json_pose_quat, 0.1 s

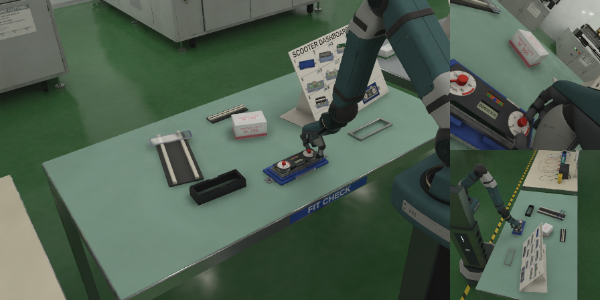R -13 -488 33, 0 0 -100, -18 -98 0, 13, tips 17 27 106, 17 67 108, 6 43 74. Base. Camera 858 376 871, -45 -70 -56, -82 57 -7
{"arm": {"position": [-0.013, -0.488, 0.033], "rotation": [0.001, 0.996, -0.089, 0.000], "gripper": 0.013, "thumb": [0.017, 0.027, 0.106], "index": [0.017, 0.067, 0.108], "middle": [0.006, 0.043, 0.074]}, "base": [0.000, 0.000, 0.000]}

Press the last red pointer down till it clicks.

{"arm": {"position": [-0.007, -0.489, 0.033], "rotation": [0.001, 0.997, -0.081, 0.000], "index": [0.017, 0.068, 0.108]}}
